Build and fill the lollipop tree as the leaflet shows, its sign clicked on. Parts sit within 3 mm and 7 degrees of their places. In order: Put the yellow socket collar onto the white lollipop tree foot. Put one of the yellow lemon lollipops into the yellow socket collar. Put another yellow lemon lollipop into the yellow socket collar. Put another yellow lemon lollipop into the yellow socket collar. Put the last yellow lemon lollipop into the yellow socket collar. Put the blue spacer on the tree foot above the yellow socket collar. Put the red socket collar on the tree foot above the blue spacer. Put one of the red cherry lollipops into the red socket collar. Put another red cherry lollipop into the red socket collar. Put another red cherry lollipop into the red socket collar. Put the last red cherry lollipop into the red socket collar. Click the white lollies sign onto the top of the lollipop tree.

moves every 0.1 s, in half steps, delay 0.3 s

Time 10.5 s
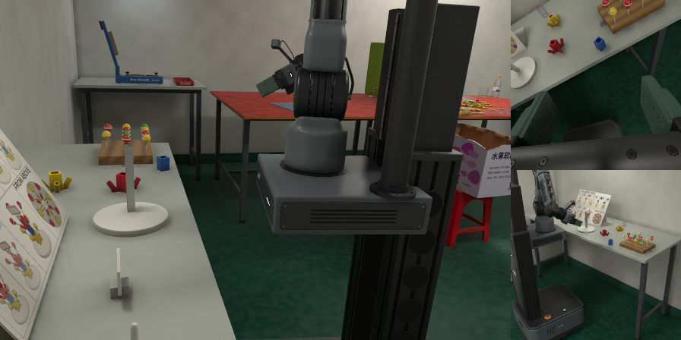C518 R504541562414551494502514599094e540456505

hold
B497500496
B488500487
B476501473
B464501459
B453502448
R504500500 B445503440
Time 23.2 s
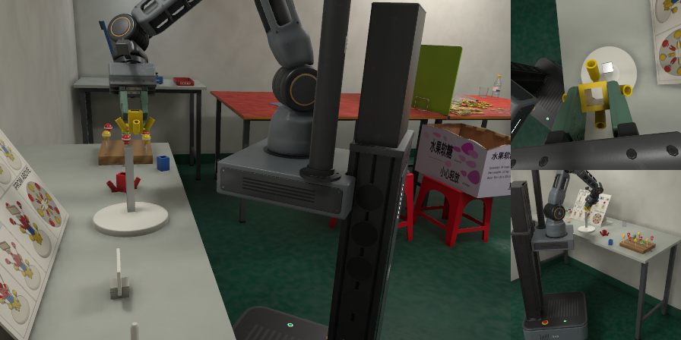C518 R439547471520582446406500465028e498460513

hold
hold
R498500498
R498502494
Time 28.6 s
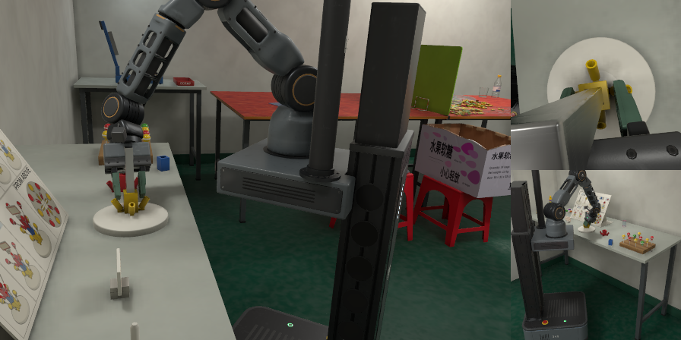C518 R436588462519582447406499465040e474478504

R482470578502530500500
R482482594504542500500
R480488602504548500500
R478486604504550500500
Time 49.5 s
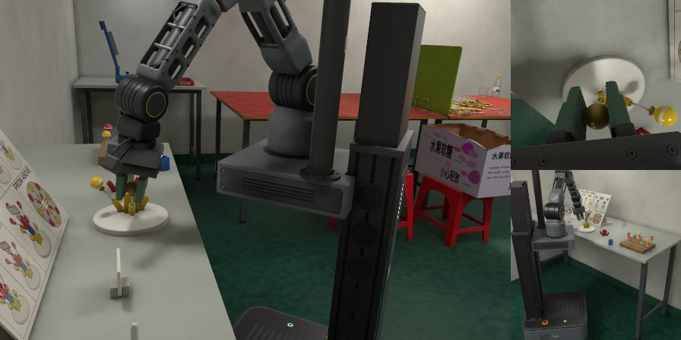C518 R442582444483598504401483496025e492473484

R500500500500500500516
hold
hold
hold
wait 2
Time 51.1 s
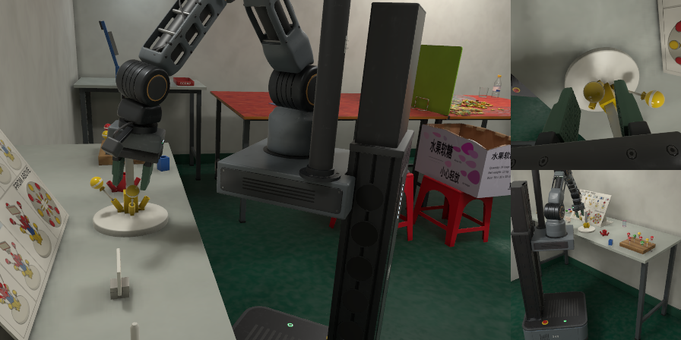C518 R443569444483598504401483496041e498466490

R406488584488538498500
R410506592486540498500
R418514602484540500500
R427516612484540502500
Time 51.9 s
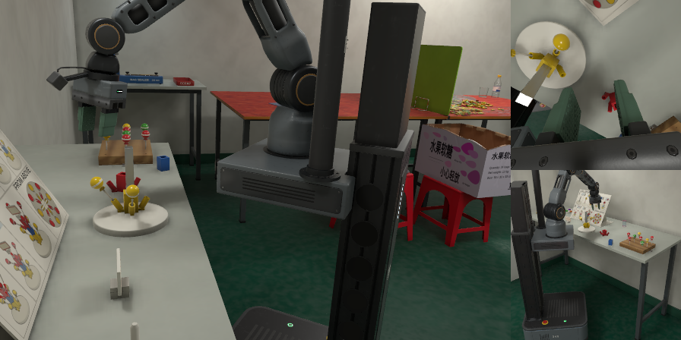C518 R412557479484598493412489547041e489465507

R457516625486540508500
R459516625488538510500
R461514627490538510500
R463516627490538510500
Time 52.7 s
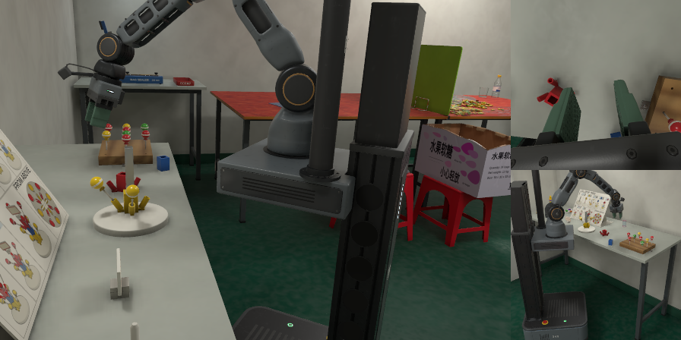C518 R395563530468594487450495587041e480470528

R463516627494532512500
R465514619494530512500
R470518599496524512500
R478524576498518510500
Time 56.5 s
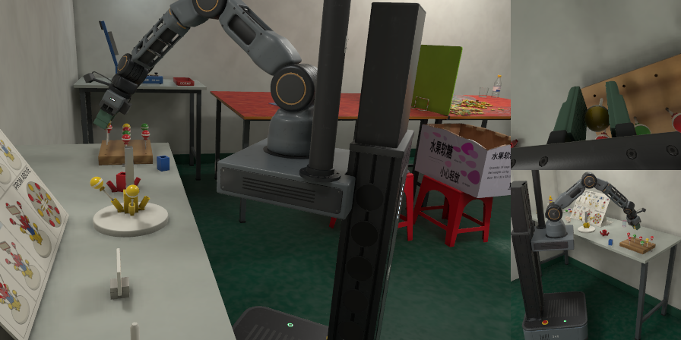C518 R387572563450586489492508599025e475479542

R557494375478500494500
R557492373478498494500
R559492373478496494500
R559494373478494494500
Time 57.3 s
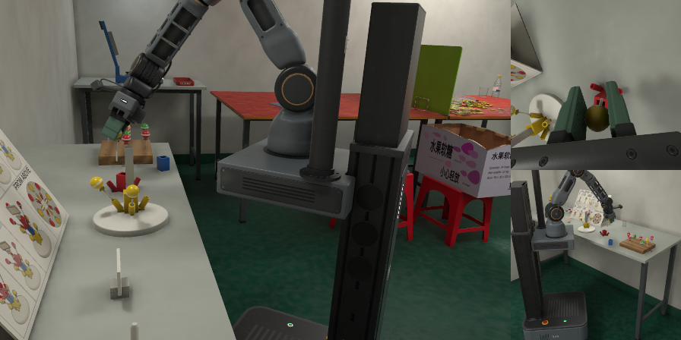C518 R411569509458583463493537593025e489464523

R544508399484492496500
R536520419488494498500
R523524449492496498500
R511522472
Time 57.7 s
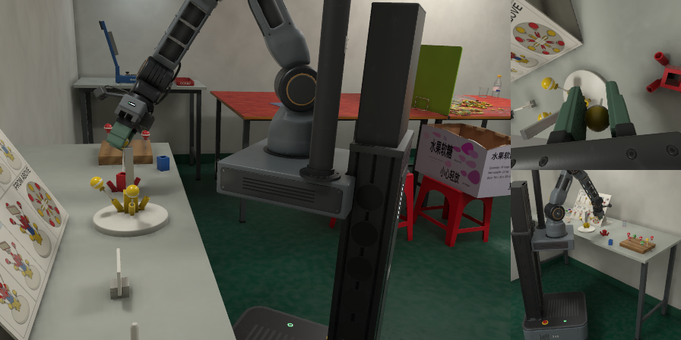C518 R422569485463579451489549586025e492462516

R504514490
hold
hold
R500498500
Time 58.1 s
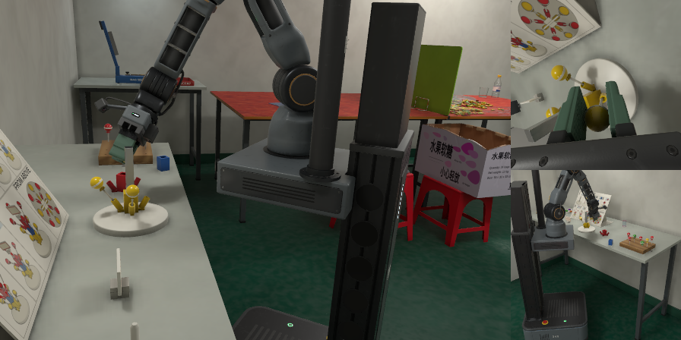C518 R426573478465577447488552584025e490464513

hold
R500502498500498498500
R500508498500498496500
R500510498498498494500
R502510498498498494500
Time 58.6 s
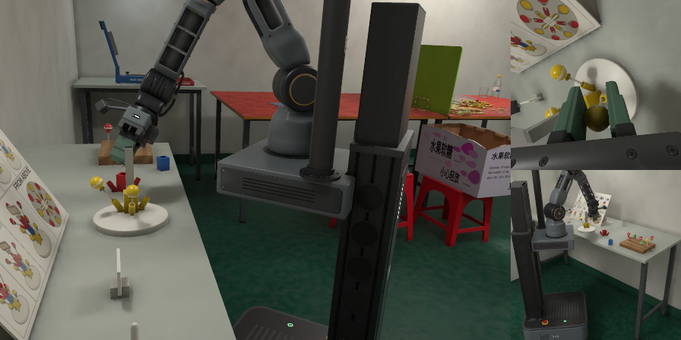C518 R426573477465577447488552584025e489464513

R502510496
R502508496500498498500
R502508494
R502508496
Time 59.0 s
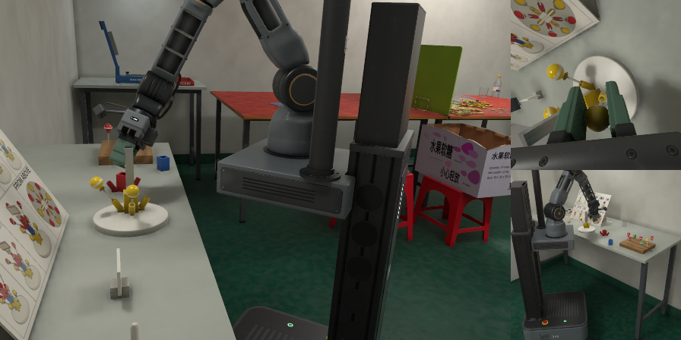C518 R426576477469578446489553584025e487466513

R502508496
R502508494
R502510494
R502508494
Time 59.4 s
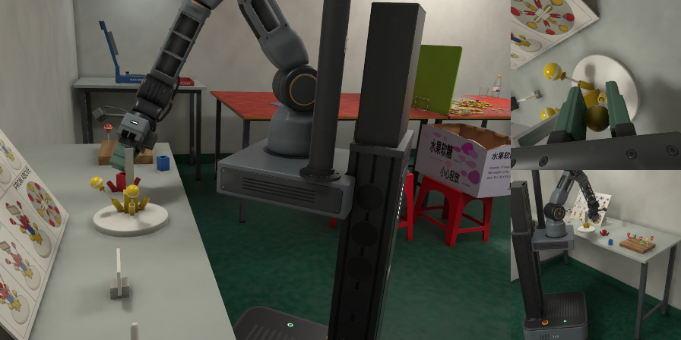C518 R426577476470578446488553584025e486466512

R502508496
R502508496
R502508496
R502508496
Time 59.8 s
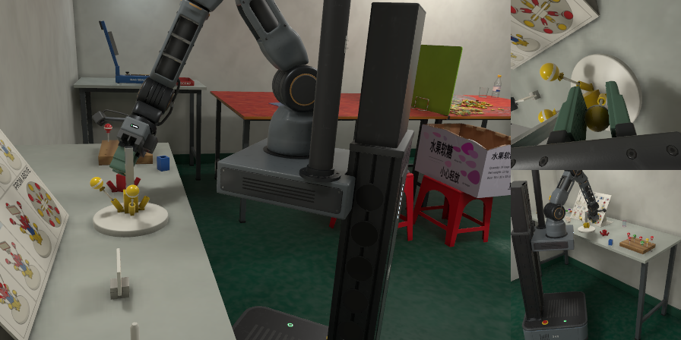C518 R427579475470578446488553584025e485467511

hold
hold
hold
R500500500500500500516
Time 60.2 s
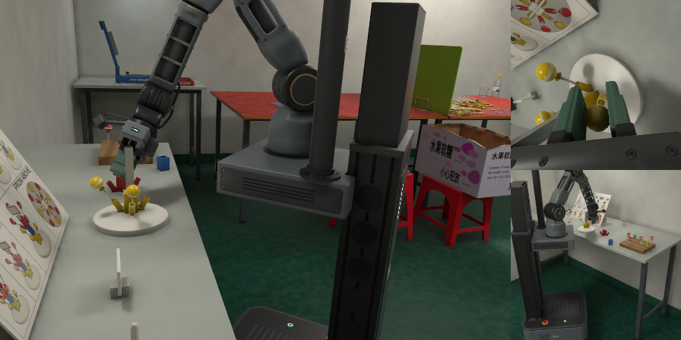C518 R427581474470578446488553584025e484468510

hold
hold
hold
hold
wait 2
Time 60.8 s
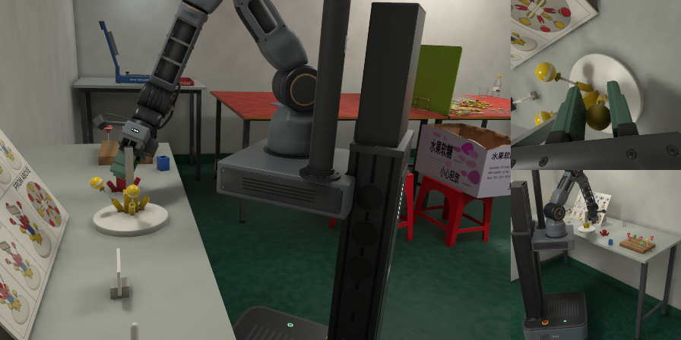C518 R427581474470578446488553584037e484468510

hold
R504490506
R506482514
R505472534502502502500
R501468556504502502500
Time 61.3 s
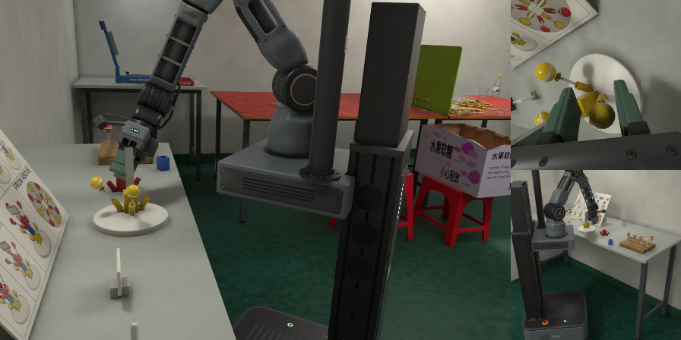C518 R427580474470578446488553584041e484468511

R488474586508502502500
R472488607512504504500
R461494619514506504500
R459496623516506504500
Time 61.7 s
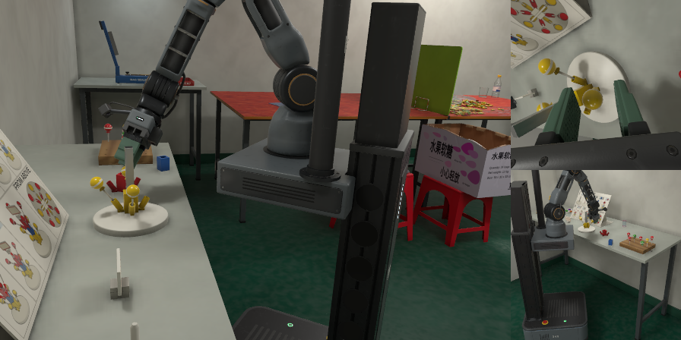C518 R427574486468580449489551586041e490464516

R459496625516506506500
R459498625516504506500
R459496625516504506500
R459496625516502504500
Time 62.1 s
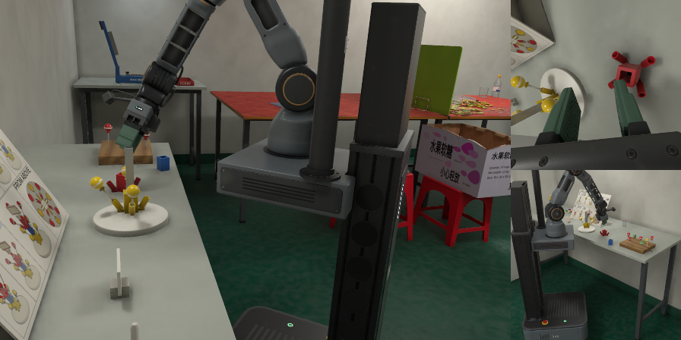C518 R419573512463583459491541591041e489464526

R459496625516500506500
R459496625516498506500
R459496625516498506500
R457494625516496506500
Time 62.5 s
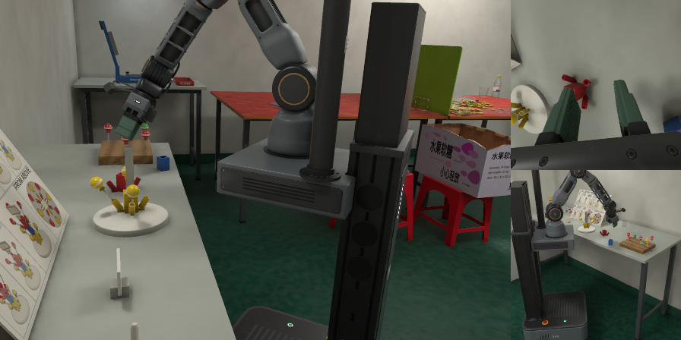C518 R411572538459585468490530595041e486468535

R459496625516494508500
R459494625516494508500
R459494623516492508500
R459494623516490508500
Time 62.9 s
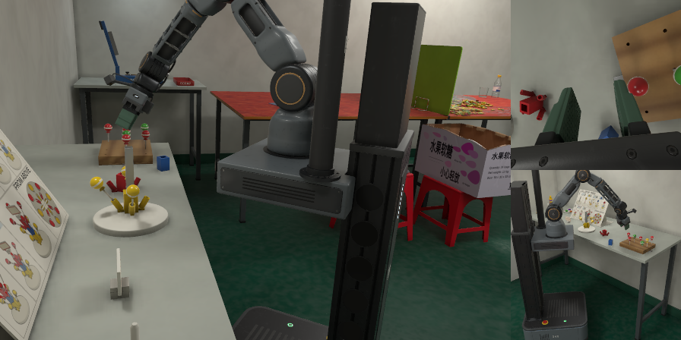C518 R401571568455586477485518597041e482474545

R459496621514490508500
R461498615514490508500
R468506595512490508500
R474514573508492508500
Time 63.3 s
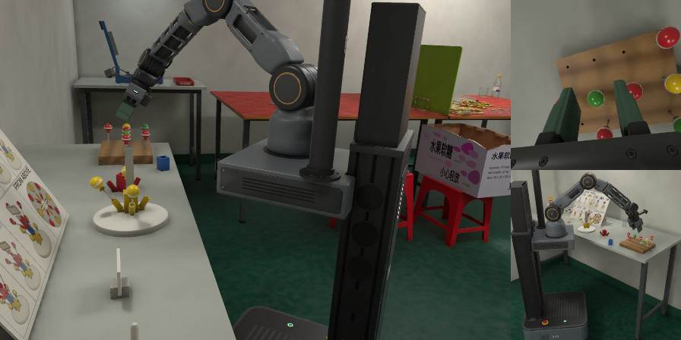C518 R394569591452586483479508597041e478484557

R485520542504496504500
R492522518502498502500
R496514504
hold
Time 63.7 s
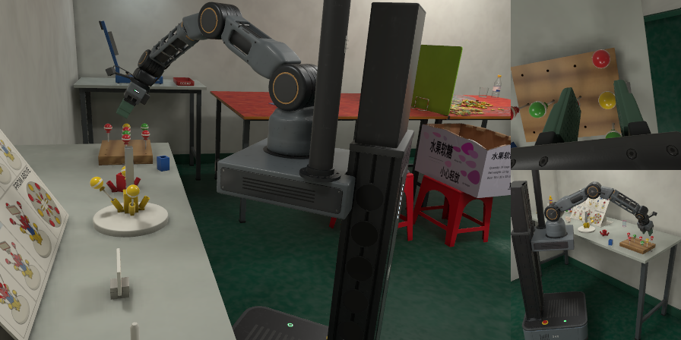C518 R389572607450585485473501596041e474497565

hold
hold
R500510500
R498524500
R496540498
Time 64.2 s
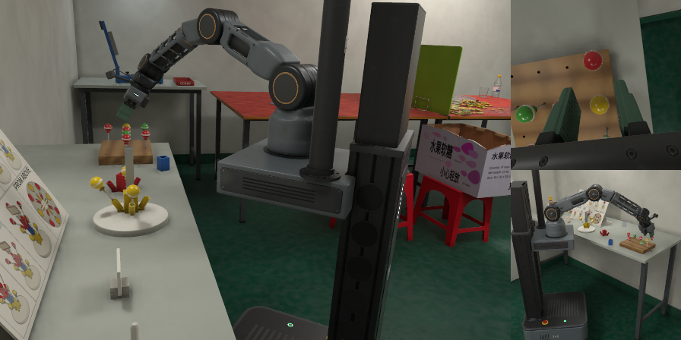C518 R388574608449585485473500596041e474498566

R496548496
R498542498
R500530500
R500514500
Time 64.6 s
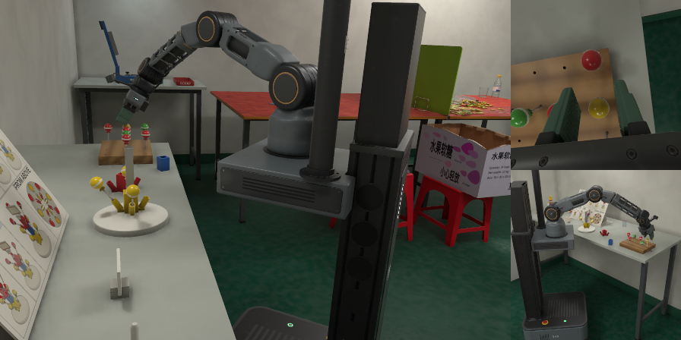C518 R388580607449585485473500596041e472502566

hold
hold
R500500500502500500482
R500500500
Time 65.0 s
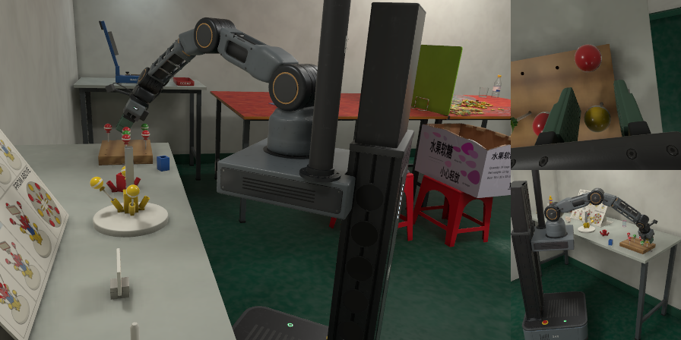C518 R387585607449585485473500596041e471504567

R500500500500500500500
hold
hold
hold
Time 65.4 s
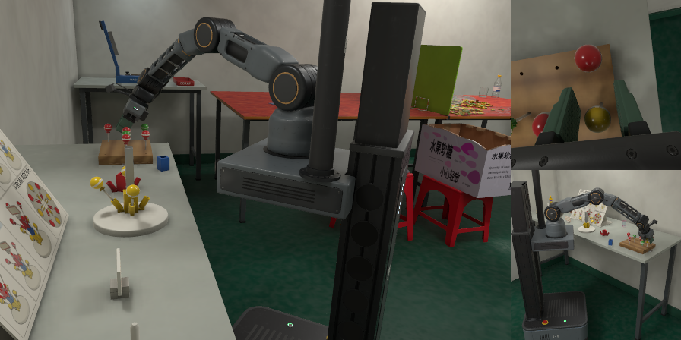C518 R387585607449585486473500596041e471504567

hold
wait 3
R500488500
R500474500
R500454498
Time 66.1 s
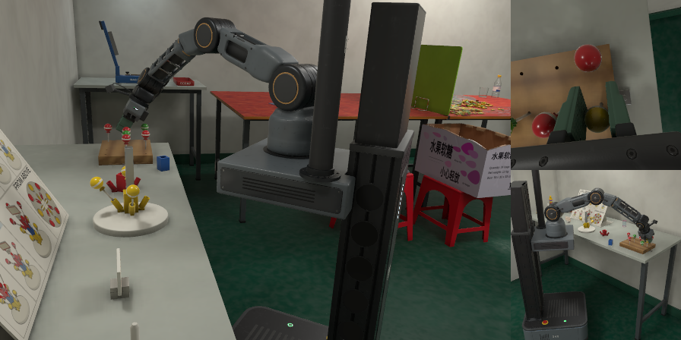C518 R387585607449585486473500596025e471504567

R502440494500498500500
R510424482500492498500
R521418464502482496500
R531416439504472494500
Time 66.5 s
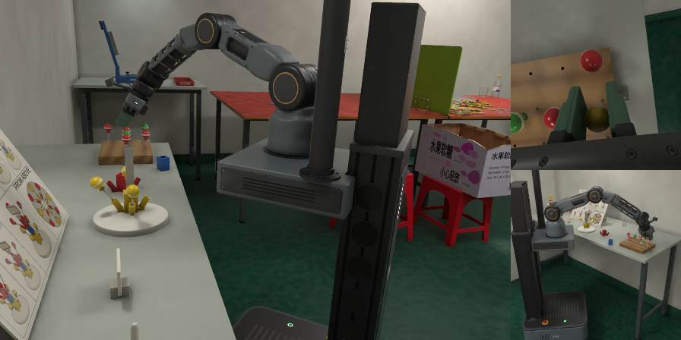C518 R388576607449585485472500596025e473499565

R540424419504462492500
R548448409506456492500
R552472405506452492500
R552488401506450492500
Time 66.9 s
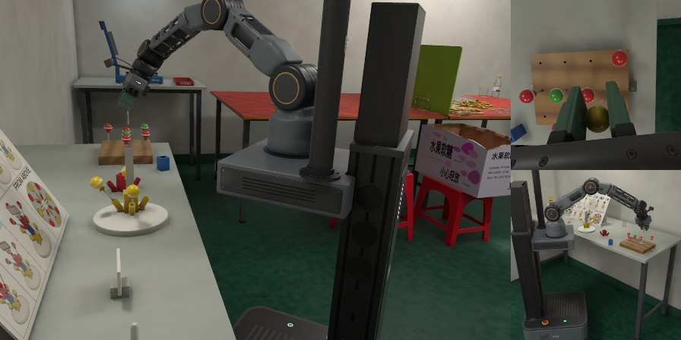C518 R394559595456587479455499589025e479484558

R552496403508450492500
R552502407508450492500
R552506407508450494500
R550508411508450496500
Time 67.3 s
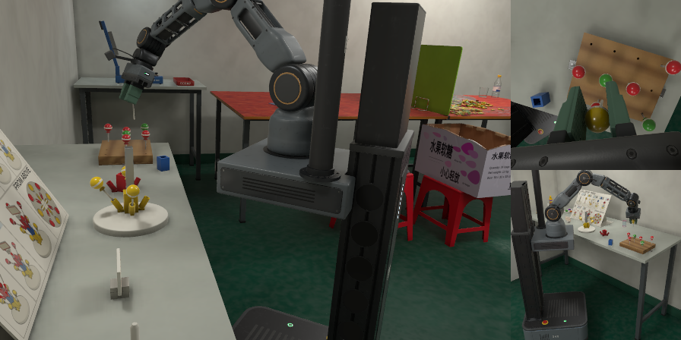C518 R405555575469591471427497568025e484473548

R550508411508450496500
R548510415508450496500
R546512417508450498500
R544512421508452500500
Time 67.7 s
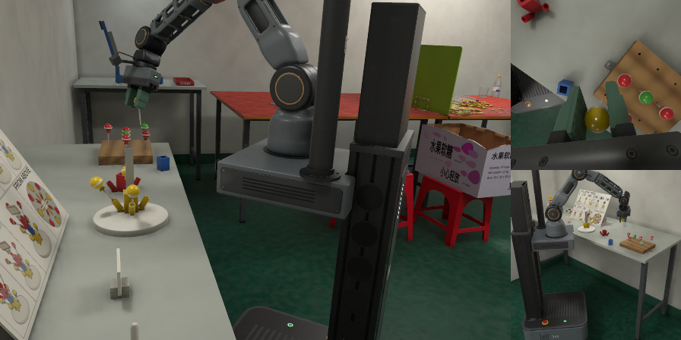C518 R415557556483594469407496538025e489467540

R544510421508452500500
R544510423508450500500
R542512425508450502500
R542512429508452502500
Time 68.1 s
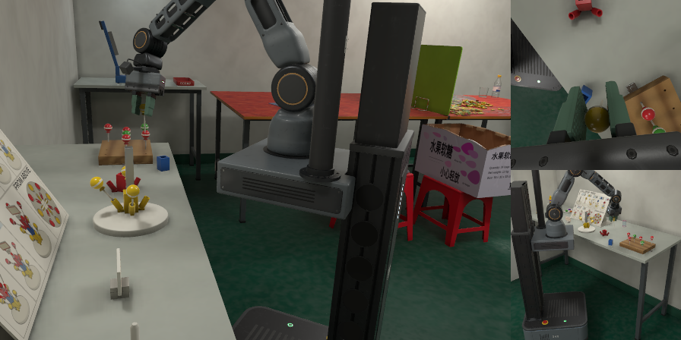C518 R425559539495596472400495502025e493463532

R540510431508452502500
R538510431506452504500
R538510431506452504500
R538510433506452506500
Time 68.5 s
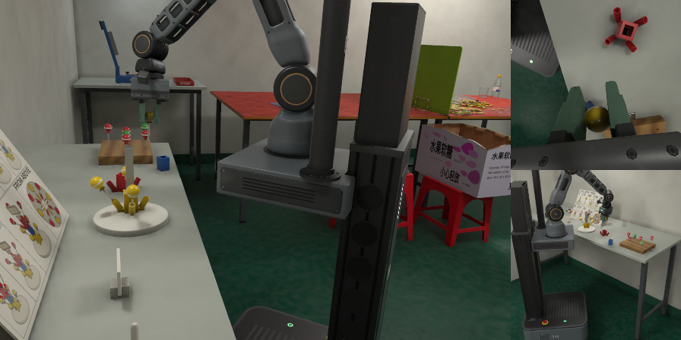C518 R434562523502597478406495466025e498460525

R537510435504450506500
R533510437504452506500
R533510437504452506500
R533508437502452506500
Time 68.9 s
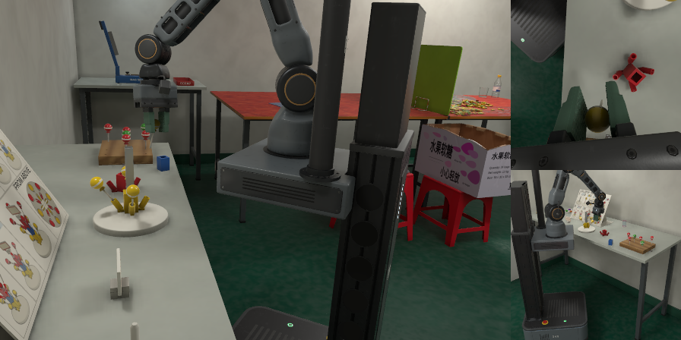C518 R442564508505599484424493435025e502458519

R533508439502452506500
R533510439502450506500
R531510439500452506500
R531508439500452506500
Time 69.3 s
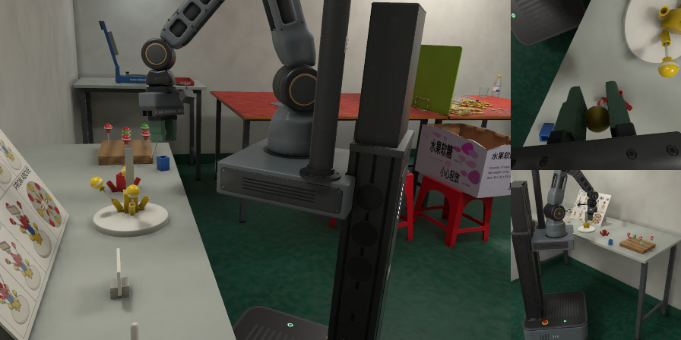C518 R449566495506599489453493412025e505457515

R531508439500452508500
R531508439498452508500
R529510441498452506500
R519520446498460504500
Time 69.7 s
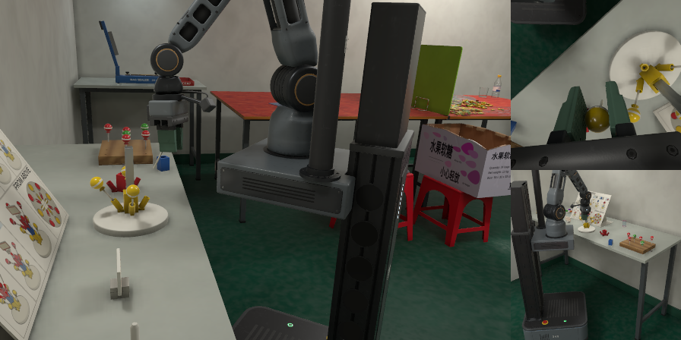C518 R456568481504600492487492401025e507457510

R505530456498470504500
R495530472498482502500
R490524488
R492514498
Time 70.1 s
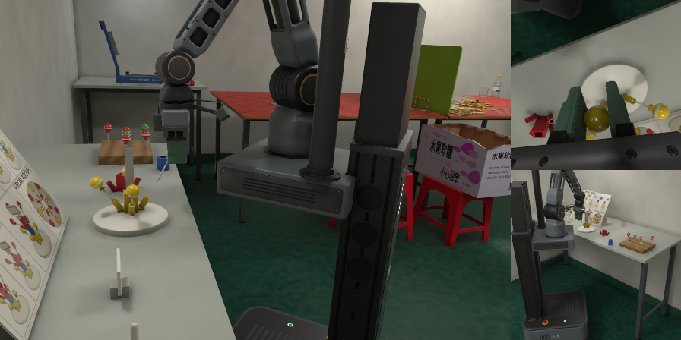C518 R460572470503600492517491402025e505459505

hold
hold
hold
hold
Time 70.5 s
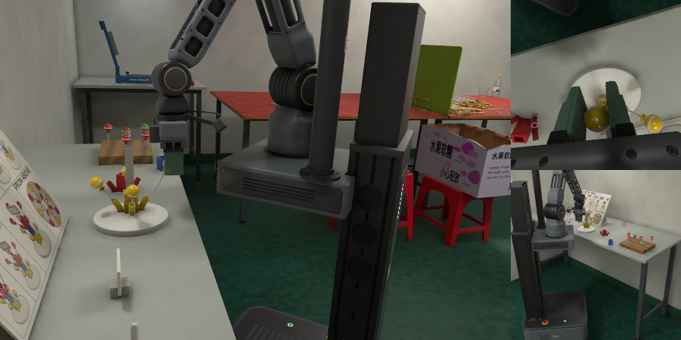C518 R458576468503600491520491402025e502460503

R500500500
R496502500500500502500
R494504498500502504500
R492506498500502504500
R492508498500500504500
R492508500500500504500
R494508500
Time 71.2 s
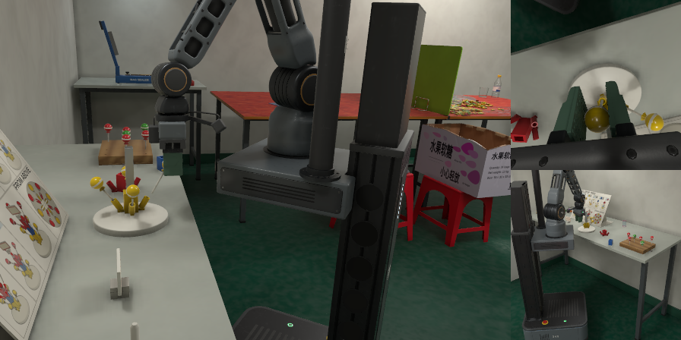C518 R458576468501600491519491402025e501461502

R494508500
R494508498
R496508498
R496508498
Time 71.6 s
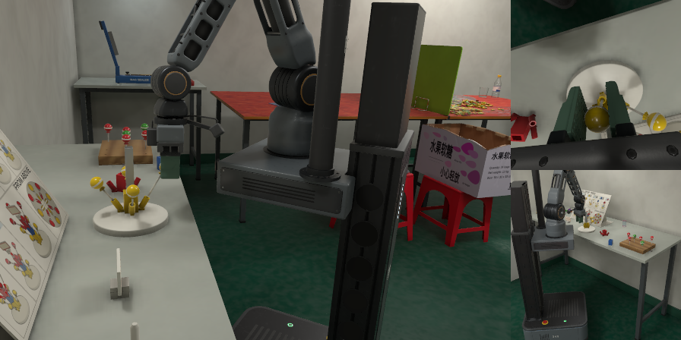C518 R456578468499600491519492402025e500462501

R494508498
R494508498
R496508498
R496508498
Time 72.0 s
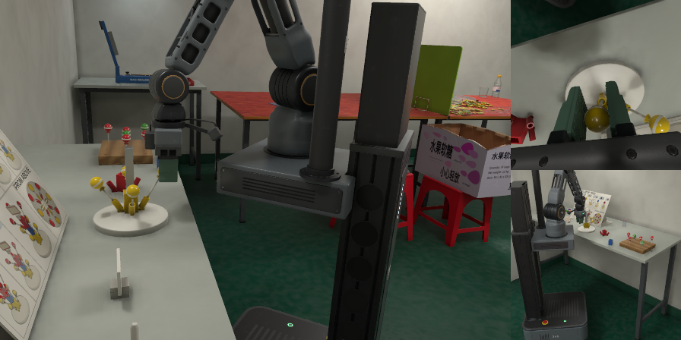C518 R455580467499600491519492402025e498463500

R496508496
R496508498
hold
R498502500
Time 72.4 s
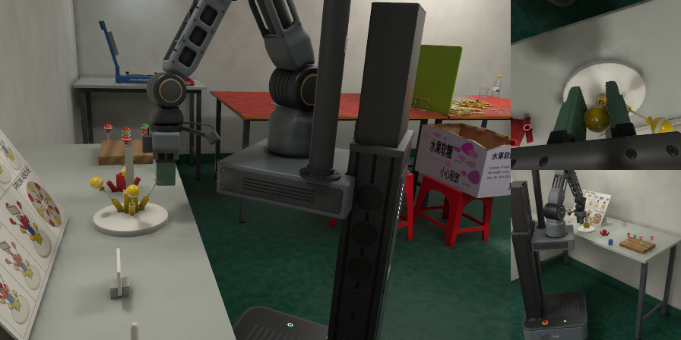C518 R454582467499600491519492402025e496464499

hold
hold
R500498500500500500516
hold
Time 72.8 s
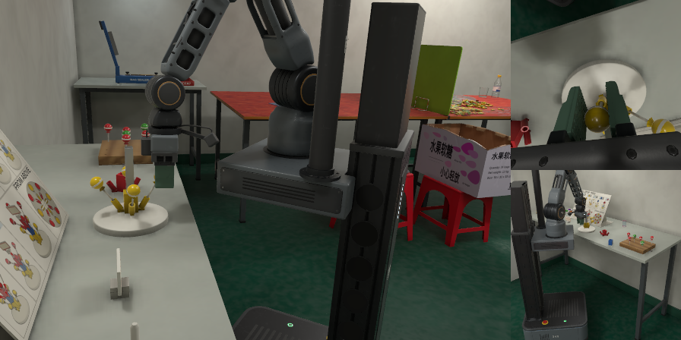C518 R453583466499600491519492402025e495464498

hold
hold
hold
hold
hold
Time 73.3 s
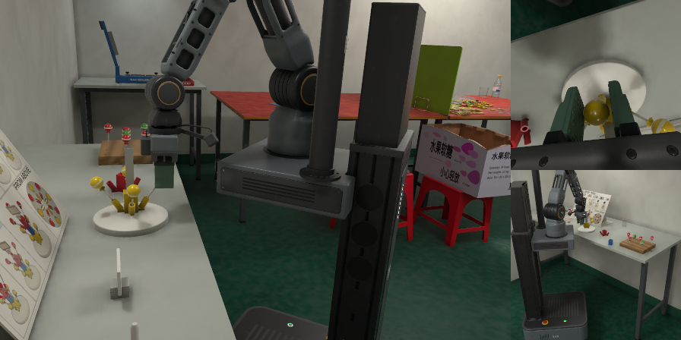C518 R453583466499600491519492402039e495464498

hold
R500488502500500500503
R500472504500502500500
R500450512502508498500
R497436524502516496500
R483446538502530494500
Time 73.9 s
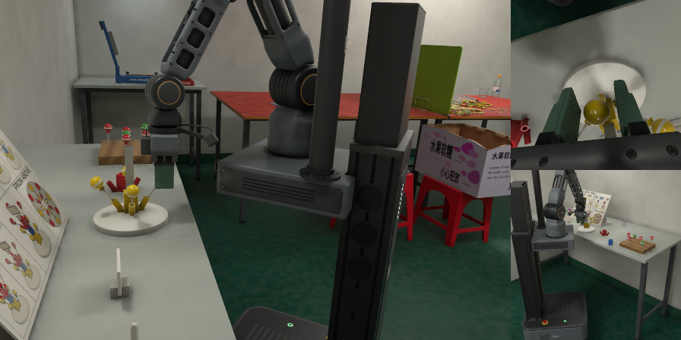C518 R453580467499600491519492402042e497463500

R469468547502544490500
R457488549500550488500
R453498547500550488500
R449502549500550490500
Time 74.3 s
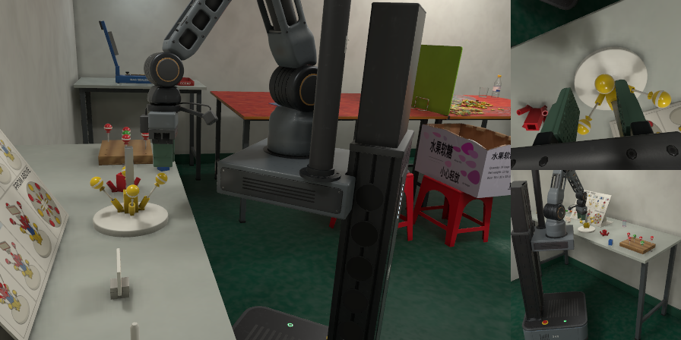C518 R450569474501600492498492400044e502459506

R447506549500550490500
R449508549498550490500
R453510549496550490500
R459510553494550490500
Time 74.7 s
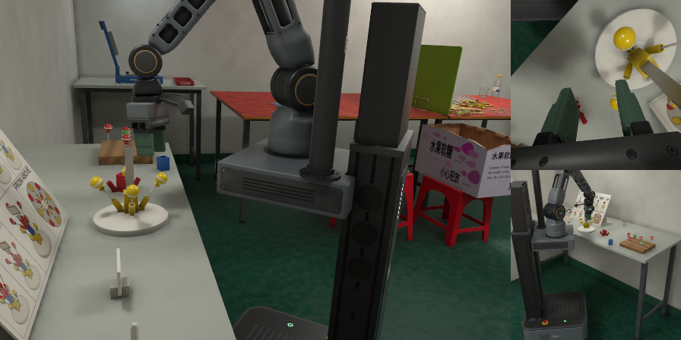C518 R441569483506599491465493406044e495462509

R465510555494548490500
R473508555494550492500
R481508556492550492500
R487508558492550492500
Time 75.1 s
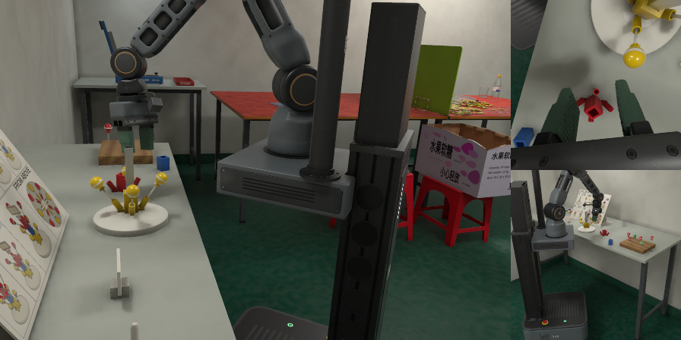C518 R431571494510598484433494426044e487465514

R491510560490548494500
R497508560490548496500
R501508560490548496500
R505508560490550496500
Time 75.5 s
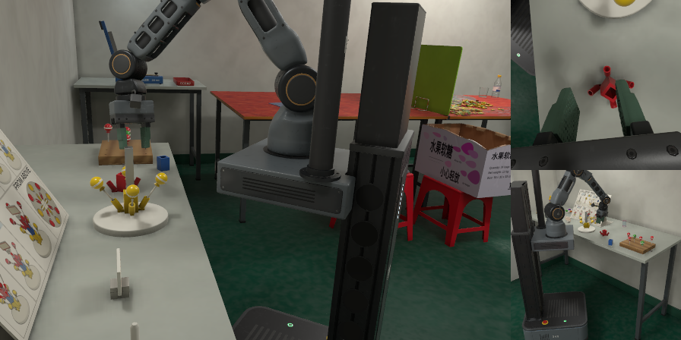C518 R427573507508596475411496455044e484467521

R509508560490550496500
R511508562490550498500
R513508562488548500500
R515508562488548500500
